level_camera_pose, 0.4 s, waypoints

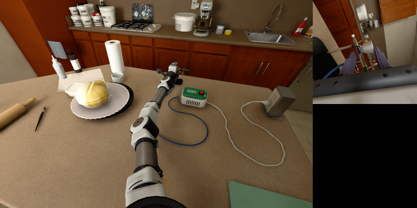R 134 444 884, 32 1 95, 5 -100 -1, 47. Base. Head 0 42. Camera 1478, 0 67 74, 100 0 0
R533611471532501595505400499047 B500500500 E500500

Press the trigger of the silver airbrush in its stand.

R530610462533511594502401511048
